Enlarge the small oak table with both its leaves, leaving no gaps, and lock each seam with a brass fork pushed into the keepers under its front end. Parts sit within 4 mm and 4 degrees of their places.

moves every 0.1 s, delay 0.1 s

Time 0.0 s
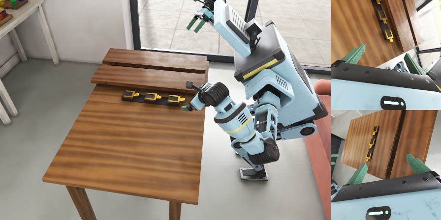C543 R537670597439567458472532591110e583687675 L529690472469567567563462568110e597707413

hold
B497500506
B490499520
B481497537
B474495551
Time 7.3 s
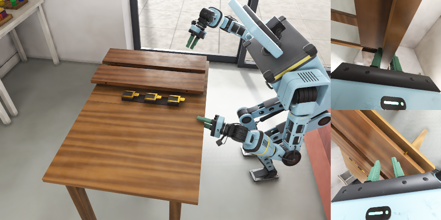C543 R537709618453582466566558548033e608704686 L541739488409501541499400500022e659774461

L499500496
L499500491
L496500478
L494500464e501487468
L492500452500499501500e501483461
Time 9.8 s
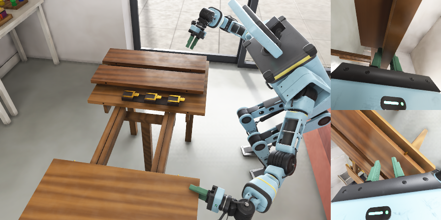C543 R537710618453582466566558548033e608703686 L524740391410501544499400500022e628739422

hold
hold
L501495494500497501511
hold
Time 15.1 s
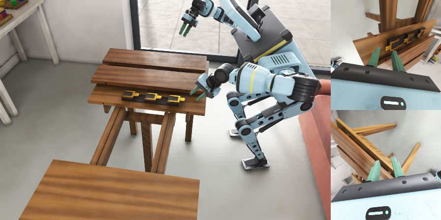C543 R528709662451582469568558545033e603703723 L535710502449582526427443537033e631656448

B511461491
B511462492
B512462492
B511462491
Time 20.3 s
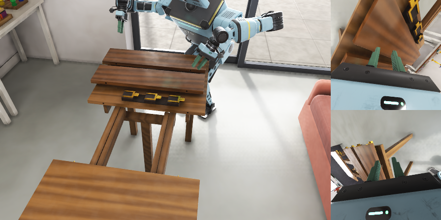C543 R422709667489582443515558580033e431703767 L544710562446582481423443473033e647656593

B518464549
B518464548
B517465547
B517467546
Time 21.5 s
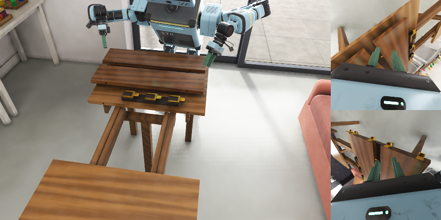C543 R406709617512582444483558580033e375703712 L559710567457582462439443445033e642656636

B509481526
B508483523
B508484521
B507486519
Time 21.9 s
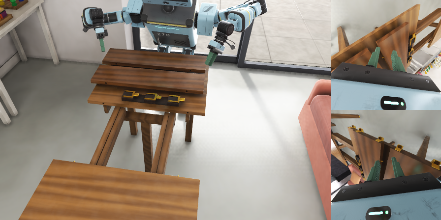C543 R406709607516582445477558578033e367703698 L562710569460582459444443440033e639656644

B505489515
B504491512
B503493509
B502495507
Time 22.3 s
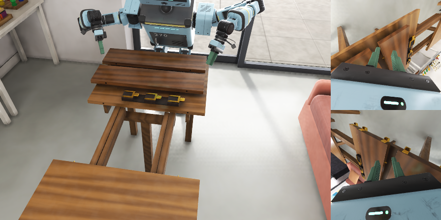C543 R406709601519582445473558577033e362703689 L563710570462582457447442438033e637656649

hold
hold
hold
Le497494501
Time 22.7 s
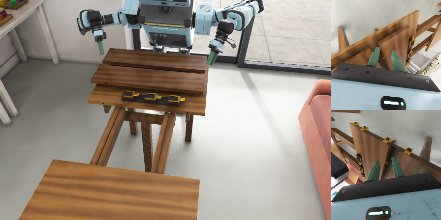C543 R406709600519582446472558577033e361703687 L564710570462582456447443437033e636656651

Le492484504
Le488478506
Le486476506
Le485476505
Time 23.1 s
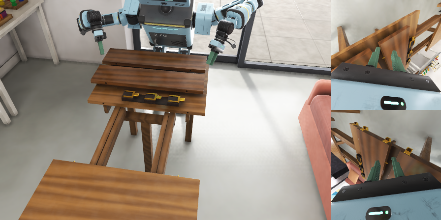C543 R406709600519582446472558577033e362703687 L564710570462582457447443438033e633650652

L501500500e487481504
hold
hold
hold
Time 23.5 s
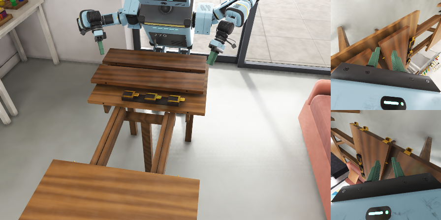C543 R406709600519582446472558577033e362703687 L564710570462582457447443438033e628642654

R499500502499499500500 L501500502499500501500
R498501505498498499500 L502501505498501502500
R497502512495496496500 L506501513496503504500
R495503519492494495500 L509502520494505507500
R495502522491492494500 L509503524493507509500e528532531
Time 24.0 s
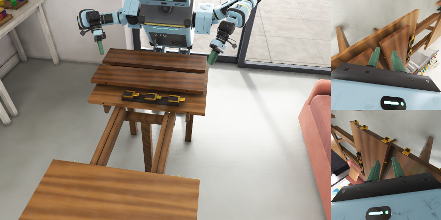C543 R405710602523579443471561574033e360701695 L565711573459579455448439441033e632646658

R496502522490491494500 L509504524493507509500e522528534
R495503521490492494500e513455553 L509503523493506508500e516523535
R493502522491493494500 L509503524493506508500e513522536
R493501522491493494500 L509503524493506508500e510521536
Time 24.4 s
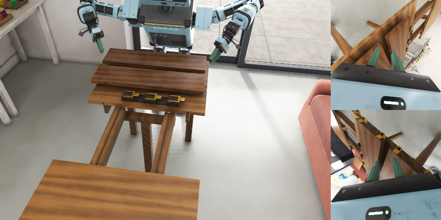C543 R403712612537568436469574560033e363681721 L569712584444567452451426454033e643659673

R494503522490492494500 L510504524492507508500e507522537
R494503524489492493500 L511504526492507509500e505524539
R494503525489492493500 L511505527492507510500e503526538
R494506524488492493500 L510509526491506511500e500527535
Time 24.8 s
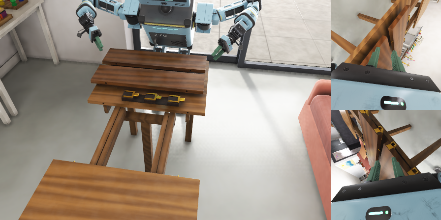C543 R400713622550553431471585545033e369678737 L572713595430553451458415468033e646669689

R496512522487493491500 L508514523491505512500e499531530
R499519517487496490500 L505520518491504513500e500533522
R502524513487498490500 L502525513491502513500e501531515
R503524509489499491500 L502525509492500511500e500530509
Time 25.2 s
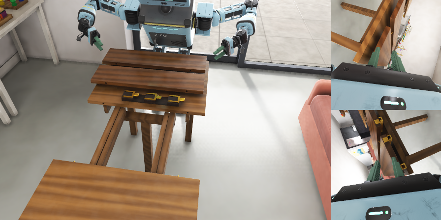C543 R398718632561532428479595525033e373688747 L576719605418532451473405483033e646683703

R502520507491499493500 L501520507494500509500
R501513504494499495500 L500513504496500506500
R500506502 L500507502499500503500
R500503501 L500503501
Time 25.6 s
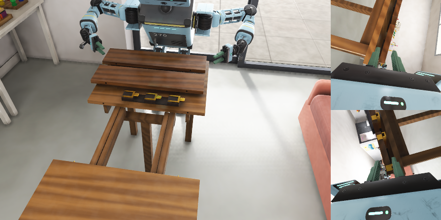C543 R398726635565514425490599511033e375696749 L576727608415514449488401493033e646694706

R501502501500500500500 L500502501
hold
R500500500
hold
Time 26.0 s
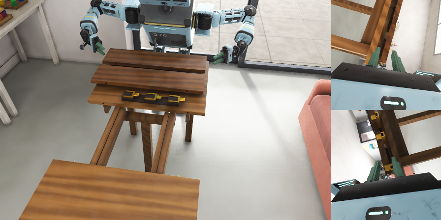C543 R398727635565514425491599510033e375697749 L576728608415514449488401492033e646695706

hold
R502500497 L496500498
R505500493 L491500496
R509500488 L484500494
R512499484 L480499492
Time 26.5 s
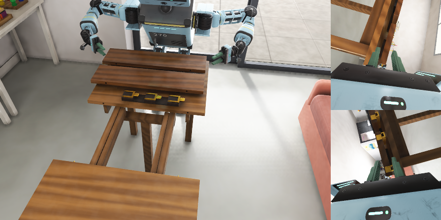C543 R400727633565514425491599510033e374697748 L573728607415514449488401492033e647695704

R514499483 L478499490
R514500484499500499500 L479500489499500501500
R513500485497500498500e493511488 L481500489498500502500
R512500485496501497500e494512487 L482500489498500503500
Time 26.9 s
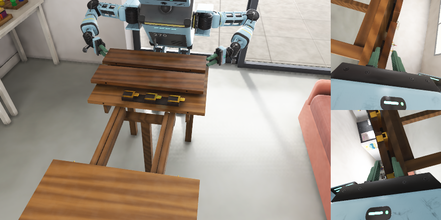C543 R406726626565512425492599509033e370698742 L564727603415512449489401494033e649698696

R511500486495501495500 L482500490497500505500
R511500488495500495500 L484500490496500507500e500520482
R508499491495500496500 L488500492497500506500e499515484
R505500494 L492501495498500504500e499510489
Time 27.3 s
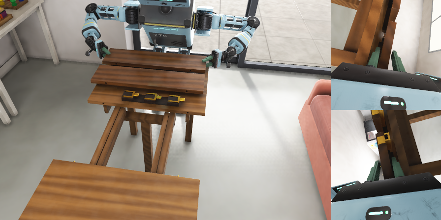C543 R411726620565503424498600502033e367702735 L556727598414503449498400499033e649706687

R502501497499500499500 Le499505495
R501500499 L498500500
hold
hold
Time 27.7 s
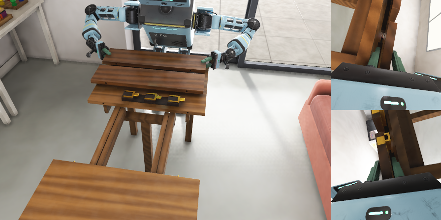C543 R412726618565500424500600500033e367703733 L555728597414501449499400500033e649708684

R500500500500500500467 L499499500499499501467
hold
hold
hold
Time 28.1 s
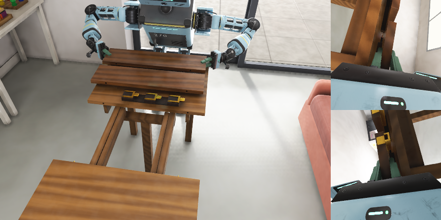C543 R412727619565500424500600500022e367703733 L555727597414501449499400501022e649708684

R499499500 L499500500
R499497500 L499498500
R499493500 L499494500
R499483500 L499483500e501490500
R499473500 L499470500e503483502
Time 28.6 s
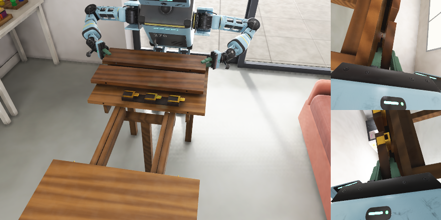C543 R412725618565501424499600501022e367703734 L555727597414501449499400500022e649708684

R499467500 L499464501e502486504
R499467497 L499464498e502488501
R499471487 L500470487e501491488
R499479474 L499478474
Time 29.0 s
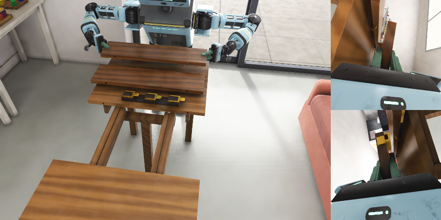C543 R411712617566500424500600500022e367700735 L554713596414501449499400500022e650701684

R497489461 L498488460
R496496452 L497494451
R496498447 L497497447500500501500
R496498447 L498497447
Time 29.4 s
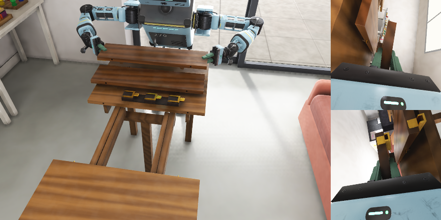C543 R410708599565500424500600500022e362697719 L553709577414501449499400500022e650698668

R495499447 L498497447
R495499447 L498497447
R495499447e505491448 L498497446
R495498448e509492448 L498496447e479490459
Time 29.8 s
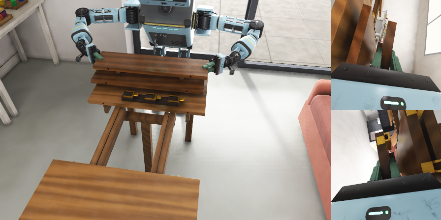C543 R408708575566500425500600500022e360693694 L551709554413501450499400500022e644693646

R495497452e512495453 L499496451e478491462
R495498458e513498459 L500495457e479493467
R496498472e509500475 L500496471
R497498486e505499487 L501495485
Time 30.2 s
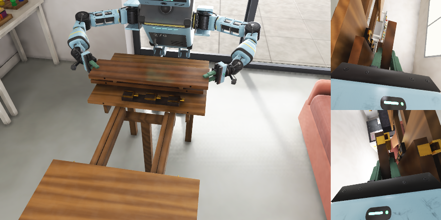C543 R407708555567500425500600500022e365691673 L549710533413501451499400500022e634689629

R498497496 L502495495
hold
hold
hold
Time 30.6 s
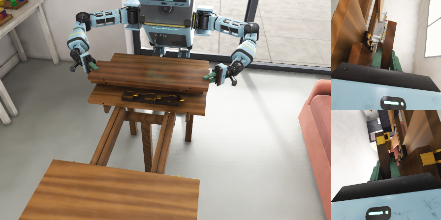C543 R407708552567500425501600500022e367690669 L549709531413501451499400500022e632688626

B501500501
B508499501
R498498500 B522499502
B537498504
B548498505
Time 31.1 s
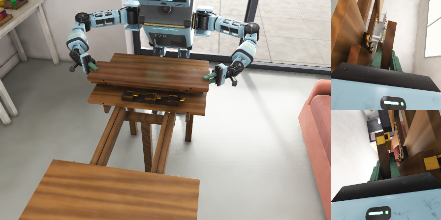C543 R407707549567500426500600500022e366691664 L549708528413501450499400500022e631688622

B555498506
B556498506
B553498505
B545498504
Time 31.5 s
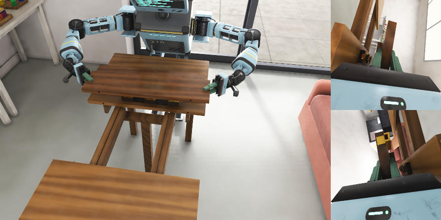C543 R404708523568500427500600500022e362690639 L547709505414501449499400500022e627688602

B533498503
B517499502
L503494503
hold
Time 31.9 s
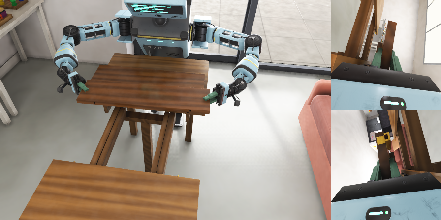C543 R403709507569500427501600501022e359691622 L545710490415502448499400499022e625688588

hold
hold
hold
hold
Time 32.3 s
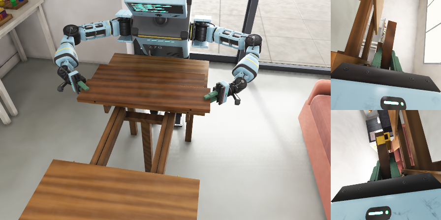C543 R403708508569500427501600500022e359691623 L546709491415501448499400500022e625688588

hold
R499501497500500500500 L499500497500500500500
R497505492 L497504490
R493512482500502501500 L494512478
R491519471 L491517467499500501500
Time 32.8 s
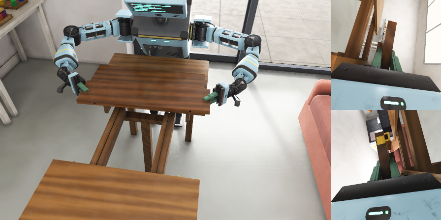C543 R402710506569500427501600501022e360691621 L545711489415502448498400499022e624689586

R488524465499503501500 L490520460499500501500
R488525466499504501500 L490521460
R490525474500505501500 L492520467
R493524483 L494520475
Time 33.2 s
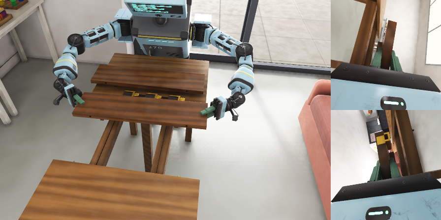C543 R398720492568499427501600500022e369699606 L540721473413502451498400500022e609695572

R496522492 L497519486e479517487
R498519497 L500519495e490514495
R499515500 L502516499e495513497
R499512500 L502512499499497502500e497512498
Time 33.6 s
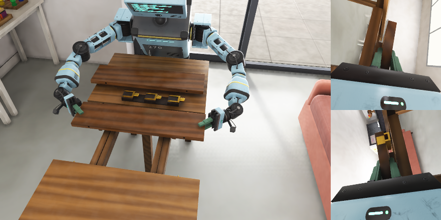C543 R396730488567499425501600500022e376706600 L538731466413502451498400500022e598702565

R499511500 L501510499499497502500e497510498
R499510500 L501509500
R500510500 L502507500
R500504500 L502502499
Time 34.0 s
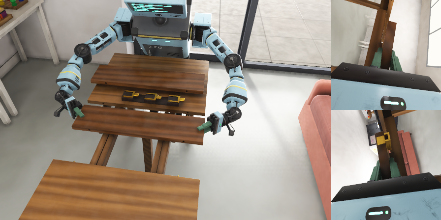C543 R396736488566500425501600500022e378710599 L538737466414501450499400500022e596706565

hold
hold
hold
R501502500501501501540 L503500500500499501540
hold
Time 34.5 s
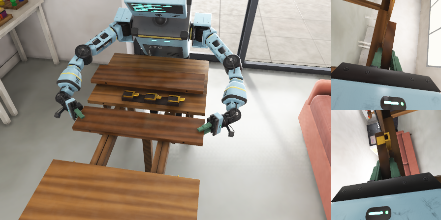C543 R396737488566499425501600499022e378711599 L538738466414501449499400500022e595707565

hold
hold
R499500500500500500500
hold
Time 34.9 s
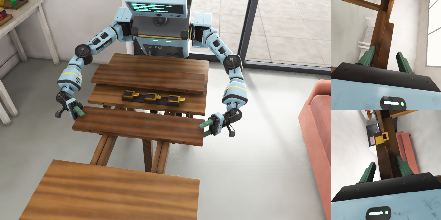C543 R396737488565500424500600500062e378710599 L539738466414500449500400500062e596707565

R498500501 L502501502
R495500504 L506501503
R488500512 L514500507
R479500520e483493517 L525500513
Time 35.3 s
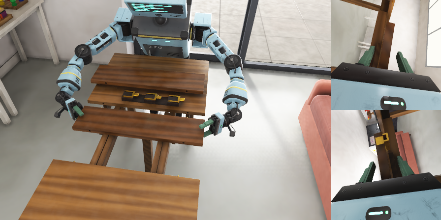C543 R395738488565500424500600500062e377710600 L540739467414500449500400500062e597707565

R474499525 L533499516
R474498526501500501500 L533499517501500499500
R481498521505501503500 L524498514504500495500
R490496515509502506500 L512497511507498491500
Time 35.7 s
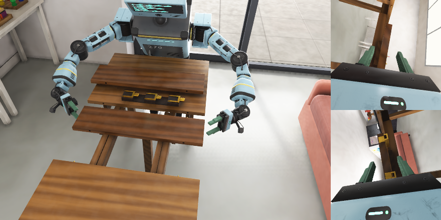C543 R385737498565501424499600501062e369708609 L552738473414501448499400500062e607705571

R498495511512502509500 L503495508509497488500
R501495508514503510500 L500496508510497487500
R502496507514503510500 L498495507510497487500
R502495508515503511500 L498495507511497486500e503469504
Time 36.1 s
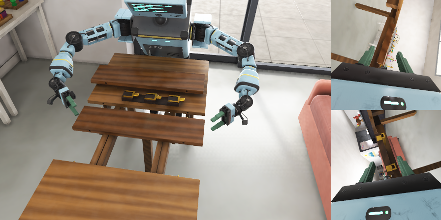C543 R383736504561521423488598518062e362696617 L556737477418521447483402487062e615694576

R502495508515503511500e499467506 L498494507511497486500e499468504
R502494508514503511500e501470504 L498494508510497486500e496467502
R501495508514503510500e505467502 L498494507510497486500e490465500
R501494509514504510500e509466498 L499494507511497486500e486464498
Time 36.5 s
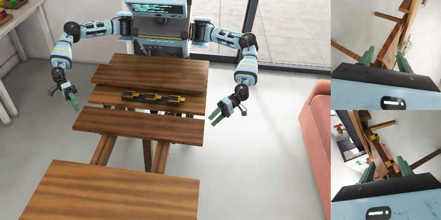C543 R384733507551547428474588539062e362683619 L555734480428546448463411471062e615680578

R504495508514503510500e511468495 L496495508510497487500e486470499
R510496505512503509500e513473493 L490496508509497489500e488479498
R518498501509502506500e512480491 L482498506507497492500e487485497
R525501498506502504500e511488490 L474500506504498495500e486488494
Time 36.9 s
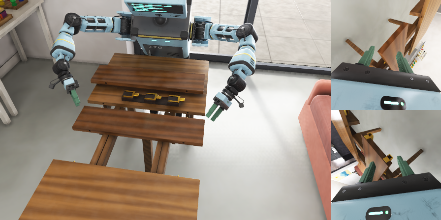C543 R386731511540566437465575556062e366669618 L553732484442566453449425458062e609667578

R530502496504501503500e511491489 L469501506503499496500e483488493
R531501496503501502500e511493488 L469502505503500496500e481490492
R525500496503501502500e509495490 L474501504502500497500e483492493
R517500497e506497494 L484500503
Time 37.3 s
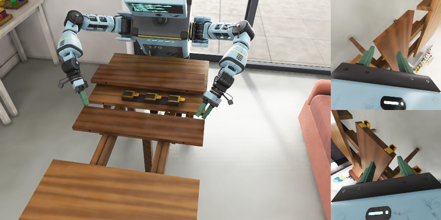C543 R398731509535573441463569562062e371665613 L541732486448573456444432453062e602662575

R509500499e503499496 L492500502
R503501500501500500500e501500499 L497501501501500500500
hold
hold
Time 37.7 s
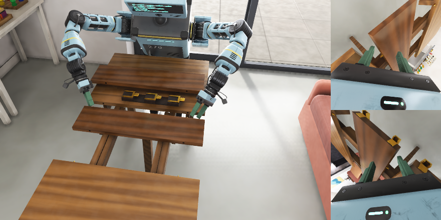C543 R403732508534574442462567564062e373664611 L536733487449574456443433452062e599660574

hold
R500499498499500500500 L500499498499499501500
R499499496497501499500 L500500495498499502500e505507500
R497499491495501497500e492514502 L500500491496499504500e509516498
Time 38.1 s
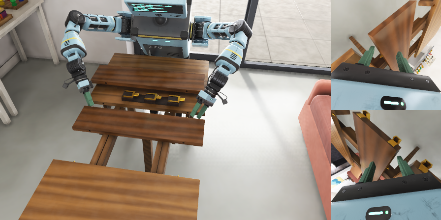C543 R403731508534574442462568563062e373664611 L536732486449573455445432452062e599661574

R496499487493502496500e489522502 L500500487495498506500e510519498
R495498483492503496500e491522501 L500500482493496506500e509521497
R495498480491504496500e494521498 L500501479493496506500e507521497
R495499478493505496500e498518495 L499500477494495506500e500519493
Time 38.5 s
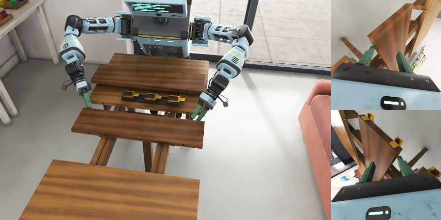C543 R401731503536566434469575558063e369671612 L536733481445566448452425455062e603668573

R494499476494506497500e503514490 L498499476495494504500e496515493
R494499475495506499500e507510487 L497498474496493503500e490511490
R494499474497507499500e510507485 L497499472496493502500e487509489
R495500474497508499500 L498499473497493501500e484507488
